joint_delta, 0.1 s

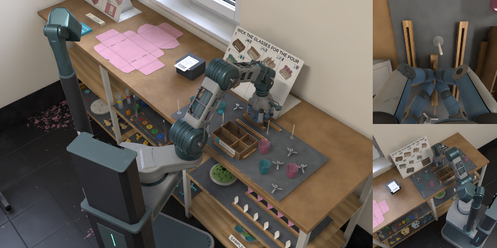R joints 52 -31 33 93 0 54 -133, 561 -280 52, 0 0 -100, -39 92 0, 3, tips 0 -12 155, 11 0 156, 0 11 157, -12 0 156. Torso joints 540. Base. Camera -783 -666 1385, 62 35 -70, 46 -89 -4

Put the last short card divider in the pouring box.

R498502475495500530500497t500516490i474500482m500474482r526500483 B500500500
